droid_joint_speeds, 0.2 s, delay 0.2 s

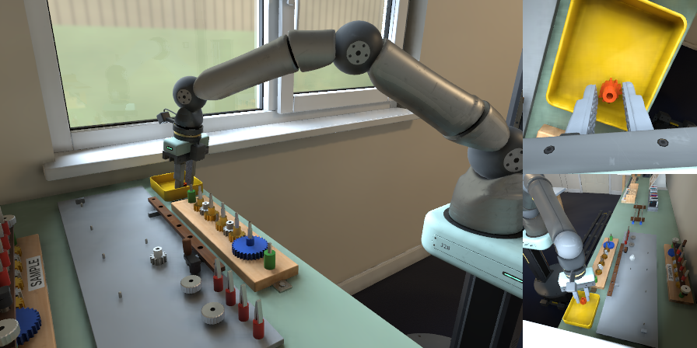R joints 34 51 -13 61 7 59 20, 567 -464 829, 8 -16 -98, -90 -43 0, 26. Torso joints 385. Camera 863 333 1143, -52 -79 -33, -84 55 0

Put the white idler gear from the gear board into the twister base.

[-0.01, -0.10, -0.01, -0.17, -0.02, 0.28, -0.01, 0.77, -0.001]
